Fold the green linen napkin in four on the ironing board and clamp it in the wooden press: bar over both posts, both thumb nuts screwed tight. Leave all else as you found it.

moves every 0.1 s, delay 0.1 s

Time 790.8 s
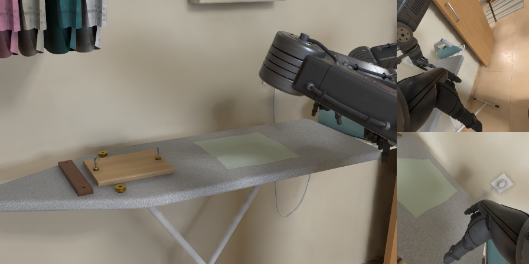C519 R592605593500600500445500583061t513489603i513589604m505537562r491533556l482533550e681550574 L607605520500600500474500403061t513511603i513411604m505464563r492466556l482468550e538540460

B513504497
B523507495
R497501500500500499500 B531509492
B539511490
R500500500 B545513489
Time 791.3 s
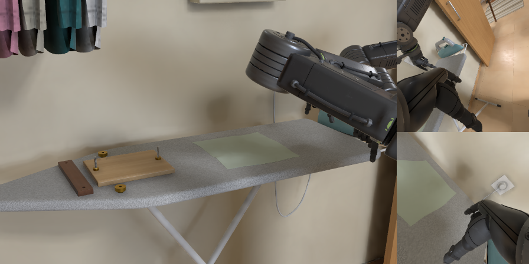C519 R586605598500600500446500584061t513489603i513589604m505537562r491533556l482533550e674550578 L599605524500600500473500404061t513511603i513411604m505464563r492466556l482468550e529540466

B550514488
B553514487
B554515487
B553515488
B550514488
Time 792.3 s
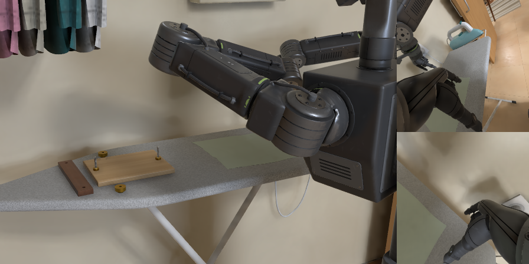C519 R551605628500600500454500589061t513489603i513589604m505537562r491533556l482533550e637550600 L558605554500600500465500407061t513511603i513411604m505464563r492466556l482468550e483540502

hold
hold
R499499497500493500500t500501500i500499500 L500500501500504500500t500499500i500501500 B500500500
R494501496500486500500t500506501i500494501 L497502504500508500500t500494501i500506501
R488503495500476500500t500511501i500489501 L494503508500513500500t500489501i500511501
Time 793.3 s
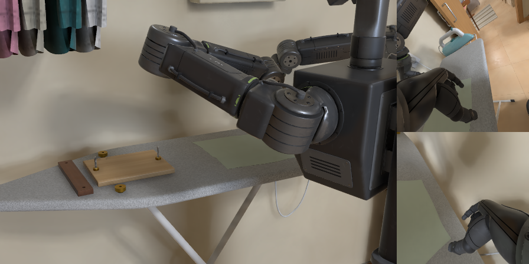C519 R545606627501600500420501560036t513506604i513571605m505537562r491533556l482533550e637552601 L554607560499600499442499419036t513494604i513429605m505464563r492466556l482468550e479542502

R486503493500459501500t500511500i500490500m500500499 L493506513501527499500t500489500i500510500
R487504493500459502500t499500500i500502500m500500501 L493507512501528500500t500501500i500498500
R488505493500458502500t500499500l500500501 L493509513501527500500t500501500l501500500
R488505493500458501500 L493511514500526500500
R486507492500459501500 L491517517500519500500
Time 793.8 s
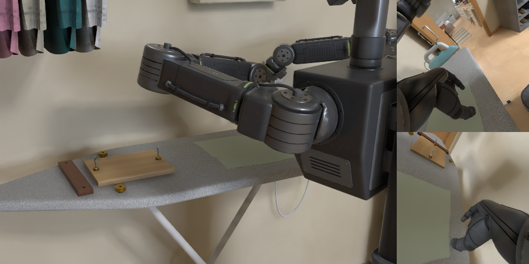C519 R539609625501600500400501507028t512512605i513567605m505537562r492534555l482533550e633555603 L551609566500600500416500446028t513489605i513433605m505464562r492467555l482468550e478553504

R484510491500463501500 L490523519
R478520488500473501500e466514505 L491526518e508520510
R474529485e468513503 L492525515
R476532486e472512502 L494520511
R482528489 L496515507
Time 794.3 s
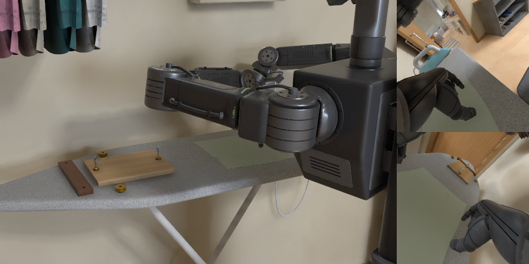C519 R532615621500600499408500462030t513510605i513568605m505537563r491534555l482533550e620561605 L548618573500600499408500461030t513490605i513431605m505464562r492467555l482467550e480563509

R490518493 L498509503
hold
hold
L500500499
hold
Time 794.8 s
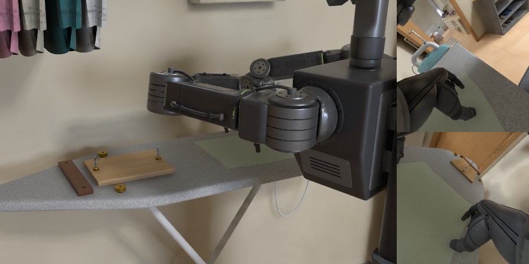C519 R527622619500600500408500461030t513510605i513568605m505537563r491534555l482533550e616564606 L547622575500600500408500461030t513490605i513431605m505464562r492467555l482467550e481566510

hold
R498506499 L500506499
R497512499501499500500 L499512499501499500500
R498515498 L499515499
R498513498 L499514499
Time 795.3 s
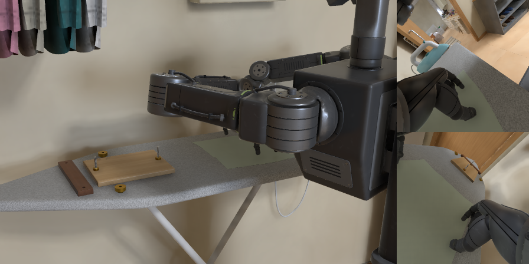C519 R526625619500600500408500460030t513510605i513568605m505537563r491534555l482533550e615565606 L547625576500600500408500460030t513490605i513431605m505464562r492467555l482467550e481567510

R499510498 L500511499500499500500
R500507499 L500508499
hold
L500502498
hold
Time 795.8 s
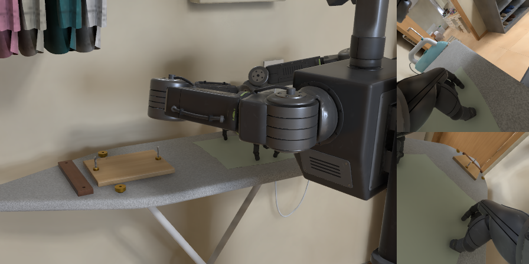C519 R526629619500600500408500460030t513510605i513569605m505537563r491534555l482533550e614567606 L546629576500600500409500460030t513490605i513431605m505464562r492467555l482467550e481569510

hold
R500501499i499500500 Li499500500
R500502498 Li499501500
R500503498t500499500 L500502499
hold
R500503499
Lt501500500
hold
Li501500500
hold
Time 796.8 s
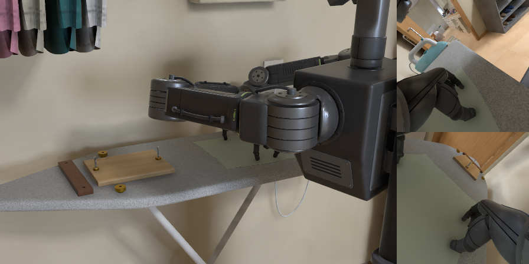C519 R526629618500600500408500460030t512510604i512568605m505537563r491534555l482533550e614568606 L547629576500600500409500460030t512490604i513431605m505464562r492467555l482467550e482570510

Rt501500500
Rt501503500i501497500 Lt501497500i500503500
Rt500505500i500495500 Lt500495500i500505500
hold
Li500505500
Rt501505500i501495500 Lt500495500i500505500
R501502500 Li500505500
Rt501500500 Lt501495500
Ri500495500 Li501505500
R500503499i500495500 Lt501495500i501505500
Li500505500
Ri500495500 Lt500495500i500506500
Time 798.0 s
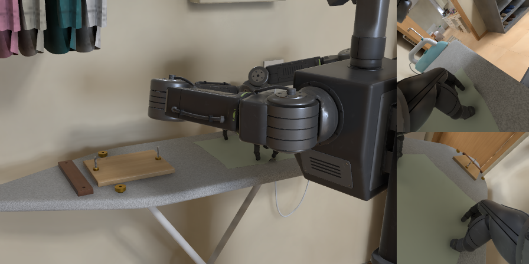C519 R526629618500600500408500460027t512511604i512565606m505537563r491534555l482533550e614568606 L546629576500600500409500460024t512486605i513437605m505464562r492467555l482467550e482570510

Ri500494500 L500502499t500495500
Lt500495500i500507500
Ri500493500 Lt501494500
L499502499500500500500t501494500i501508500
R502502500i500492499 Lt501494499i501509499
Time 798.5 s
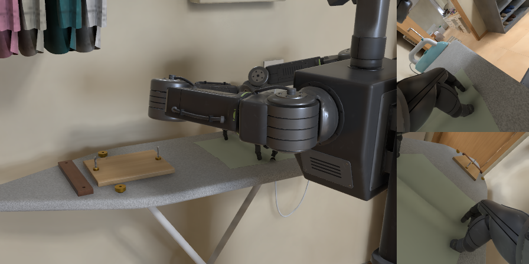C519 R526629618499600500409499460027t512511604i512564606m505537563r491534555l482533550e614568606 L547628576500600500409500460018t512482605i512439606m505464562r492467555l482467550e482570510

R502503500i500491499 Lt500494499i501510499
Ri501491499 Lt500495500i501510499
hold
Ri501493500 Lt500497500i501508499
Lt500496500i501509499
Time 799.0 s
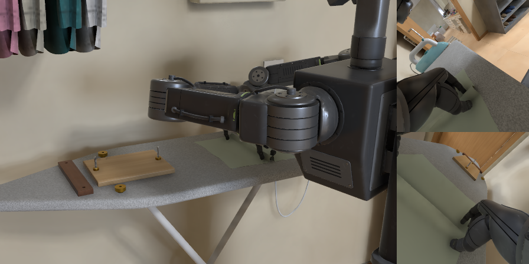C519 R526629618499600500408499460025t513511604i512560606m505537563r491534555l482533550e614568606 L547628576501600501409501460007t513475605i513447606m505464562r492467555l482467550e481570510

Ri501492500 Lt500495500
Ri501490499 Li501508499
R501503499i501490499 Lt500495500i501508499
Ri502489499 Lt500495500i501508499
Ri502490499 Lt500494499i501507498
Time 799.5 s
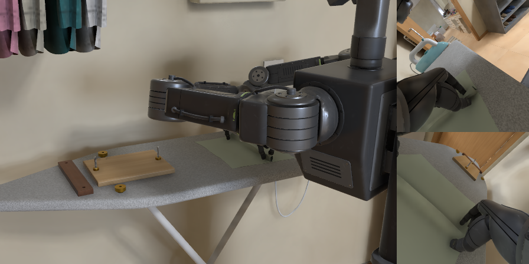C519 R526628618499600500408499460023t513511605i512556606m505537563r491534555l482533550e614568606 L546628576500600501409500460000t513469605i514455606m505464562r492467555l482467550e481570510

Ri502490499 Lt500494499i501506498
R502503500i501490499 Lt500494498
Ri501490498 Lt501488495i502513495m500500498r500499498l500499499
Ri501489498 Lt502481492i504520491m500500497r500500497l500500498
Ri502490497 L501502499
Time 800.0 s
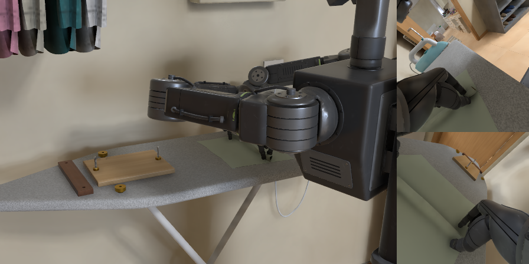C519 R526628618499600500408500460018t513511605i513547606m505537563r491534555l482533550e614568606 L546629576500600500409500459000t513468605i514456606m505464561r492466554l482467549e481570510

Ri501494498 Li504520491m500500497r500500498l501500498
Lm500500497r500500498l501500498
R501502499 Lr500500498
Lm500500497r500500498l500500498
Lr500500498l500500498
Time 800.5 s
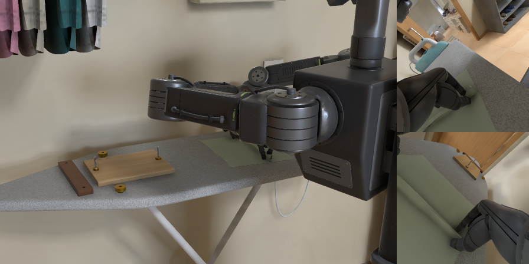C519 R526629619500600501408500460013t513512604i515539604m505537563r491534555l482533550e614568606 L546629576500600500409500459000t513468605i514456606m505464557r492467551l483467546e481570510

Rt500507500i500501501 Lm500500498r500500498
R501503499t500514499i501494498m500500498r500500499l500500498 L500503499m500499498r500499498l500499498
Rt501521496i502487494m500500497r500500497
Rt501523495i503485492l501500498 L500502499t502480492
R499502499t502521495i503487493m500500497l501500498 Lm500499499r500499499l500499499
Rm500500497r500500498
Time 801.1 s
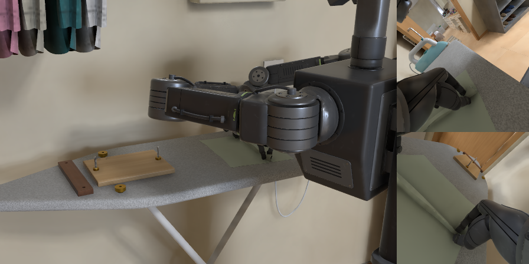C519 R526629619500600501408501460001t513521604i516533602m505537560r492534553l482533549e614568606 L546629576500600500409500460000t513468605i514457606m505463553r492466548l482466543e481570510

Rr500500498l500500498
Rt502520494m500500497r500500498l500500498 Lr499499499
Rr500500498
R500503499m500500498r500500498l500500498
Rm500500498r500501498 Lr500499500
Rm500500498r500501498l500501498
Rt502520494m500500498
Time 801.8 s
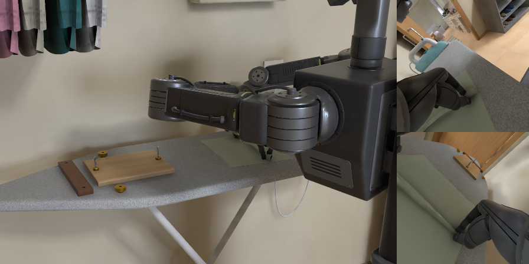C519 R526629619500600501408501460000t513522604i516533602m505537554r492535548l482534544e614568606 L546629576500600500409500460000t513468605i514456606m505462553r492464547l482465543e481570510

Rm500501498r500501499
R499500499r500501499l500501499 L501500499
R499492499 L501492499
R500482498499500501500 L501482499
R500468498 L500469498500500499500
R501459497 L501460497
R501454498e501480499 L501455497e498476498
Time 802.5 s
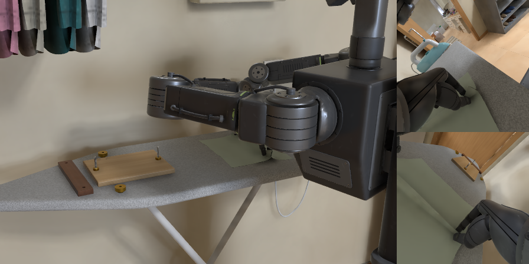C519 R526623619500600500408499460000t512523604i516534602m505538553r492536547l482535543e615565606 L547622576500600500409500460000t513468605i514456606m505462553r492464547l482465543e481566509

R500453498e500479499 L500454498
R500453499e498480499 L500454499
R500455499e499481498 L500455499
R500461499 L500461499
R500469498 L500470498
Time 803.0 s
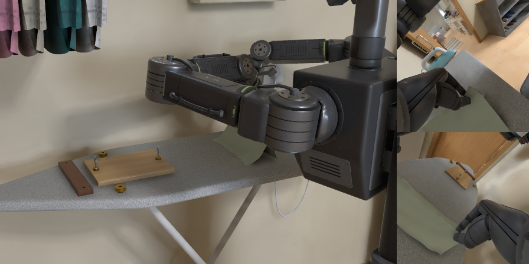C519 R526606619499600500408499460000t512523604i516534602m505538553r492536547l482535543e616558605 L547606576501600500409501460000t513468605i514456606m505462553r492464547l482465543e481557509

R500481498 L500482498
hold
hold
hold
hold
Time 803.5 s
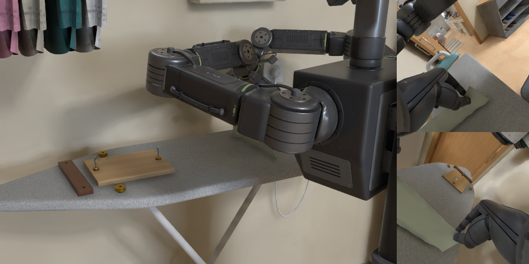C519 R526598619499600500408499460000t512523604i516534602m505538553r492536547l482535543e616555605 L547598576501600500409501460000t513468605i514456606m505462553r492464547l482465543e481554508

hold
hold
hold
hold
R493507495 L493507495
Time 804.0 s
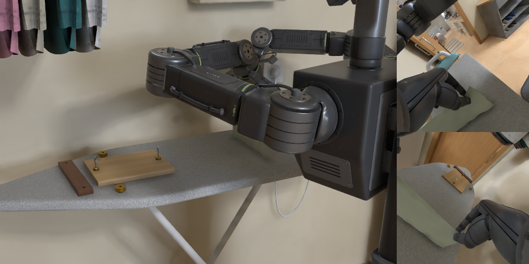C519 R526598619499600500408499460000t512523604i516534602m505538553r492536547l482535543e616555605 L547598576501600500409501460000t513468605i514456606m505462553r492464547l482465543e481554508

R486515492 L485515492
R478522488501499499500 L477523489500500501500
R474526487 L473527487
R472528486 L472528486
R472529485 L472529485
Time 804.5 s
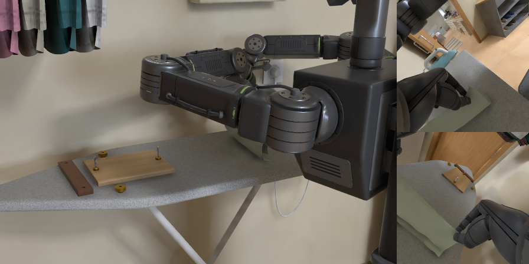C519 R520604616500600500409500459000t512523604i515534602m505538553r492536547l482535543e611557605 L541604573500600500409500459000t513468605i514456606m505462553r492464547l482465543e477558504

R472529485e471512497 L472529485e486516481
R472529485e470512496 L471529486e487516480
R471529485e469513495 L471529486e487516482
R472529485e470515493 L471529486e490519481
R473527486e470514493 L473527486e491515483
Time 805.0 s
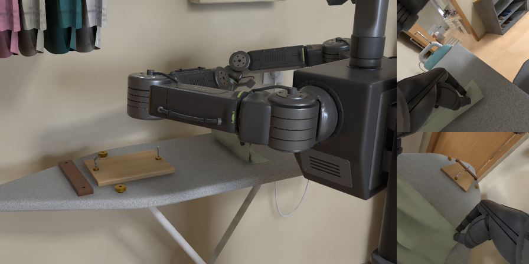C519 R509617611501600500409501459000t512523604i515534602m505538553r492536547l482535543e600562604 L529616568500600500409500460000t513468605i514456606m505462553r492464547l482465543e471565496

R475524487 L475524487
R477518488 L477519489
R481514490 L481515490
R487508493 L487509493
hold
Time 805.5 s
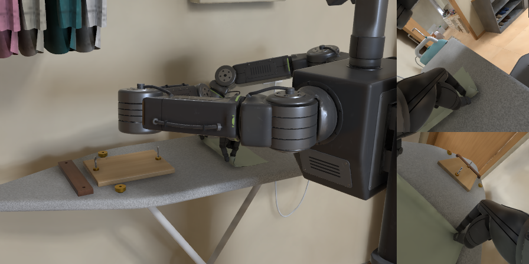C519 R498626606501600500409501459000t512523604i515534602m505538553r492536547l482535543e588567600 L518626563500600500409500460000t513468605i514456606m505462553r492464547l482465543e467571488

L498501498
hold
R501500499
hold
hold
hold
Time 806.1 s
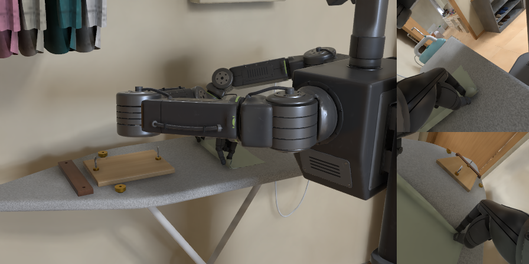C519 R496627605500600500409500459000t512523604i515534602m505538553r492536547l482535543e587568600 L517627562500600500409500460000t513468605i514456606m505462553r492464547l482465543e467571488

L501499500
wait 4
Rr500501500
Rt502514496i501494497m500500502r500500501l500500501 Lt501487495i502513495m500501501r500501501l500500501
Rt501502499i499512502m500499506r500500503l500500503 Lt500503499i500496500m500501505r500502503l501501504
Rt501492500i497530504m500499506r500498507l500499504 Lt500516500i499482500m500500506r500503506l500501504
Rt500488501i497527503m500500505r500499504l501498506 Lt500519500i499478501m500501508r500501506l501502506
Rt500488501i498523501m500500505 Lt500517500i499479499m500502504l500501504
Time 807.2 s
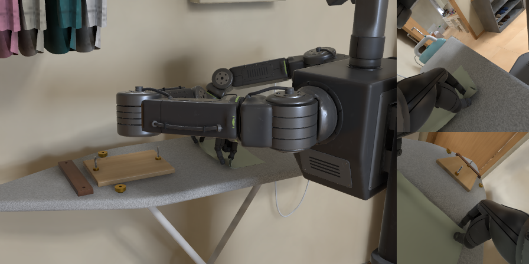C519 R496627605500600500409500459010t513522604i514551606m505537558r492535552l482534546e587568600 L517627563500600500409500460007t513475605i513449606m505463558r492466551l482466546e467571488

Ri499509499m500500502r500500502 Lt500508500i500490499m500501503r500499503
Rt500498500m500500502 Li500497499m500500502r500500502l500500501
Rm500500501
Rr500500501
R501499499 L501499499
R501490499 L501490499
R502479499 L501478499
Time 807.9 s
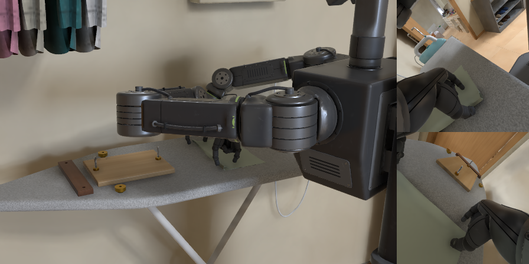C519 R496627605500600500409500459026t512513605i512566605m505537562r492534555l482533550e587568600 L517627563500600500409500460026t513487605i513434605m505464563r492466555l482467550e467571488

R508470499499505500500 L498470503500493499500
R516467499498512500500 L495470508499485497500
R526474500497523500500e534470509 L493477511499474496500e498484492
R535484500496532500500e542465508 L492487512498465494500e497484490
R541492499495538500500 L491494512498459493500e497483491
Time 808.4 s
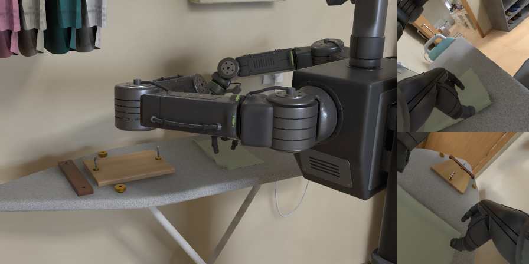C519 R502617606500600499403500474026t512513605i512566605m505537562r492534555l482533550e598557603 L515617565503600499418502443026t513487605i513434605m505464563r492466555l482467550e466565486

R544496498494541501500e543463501 L491497513498457493500
R541498497494542501500e538472499 L490498514498456493500
R537500495494543501500e532489500 L490499515498455493500
R532502492493543502500e529502502 L489499515498455492500
R529504490493543504500 L489499516498455492500
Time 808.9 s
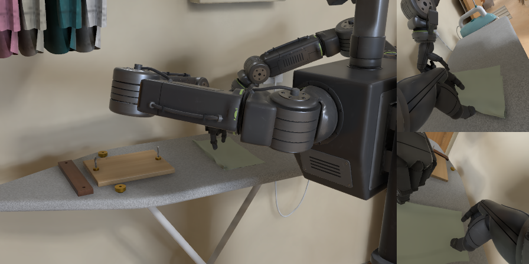C519 R518616605497600492405500531026t512513605i512566605m505537562r492534555l482533550e614548603 L511616571513599500466504406026t513487605i513434605m505464563r492466555l482467550e466556484

R527508487493543505500 L491500514498456493500
R525511484494543507500 L492500512498456493500
R522512481494542507500 L492503514499460494500
R518513480495541507500e494516503 L492508517499466495500
R514511483495535506500e489512502 L493515519499477497500
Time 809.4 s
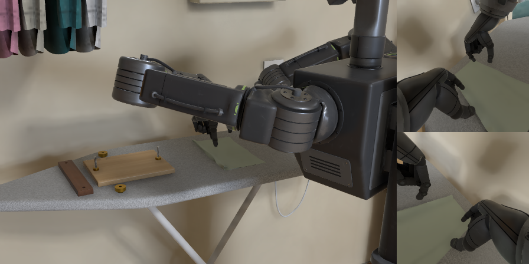C519 R528620599483598488439499579026t512513605i512566605m505537562r492534555l482533550e619554605 L508617578522597507525501403026t513487605i513434605m505464563r492466555l482467550e468556489

R510509487496527505500e485505500 L496520518500487499500
R506506491498517503500e488500500 L498517513
R503503495499509501500
hold
R501500498
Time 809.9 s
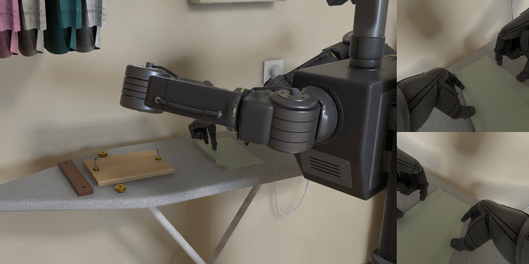C519 R531623595474596491466500594026t512513605i512566605m505537562r492534555l482533550e616555605 L506623584522597510540500408026t513487605i513434605m505464563r492466555l482467550e470560494

L501500499
hold
R500502499 L500502499
R501507498500501500500 L498507499500501500500
R502512498 L497512499
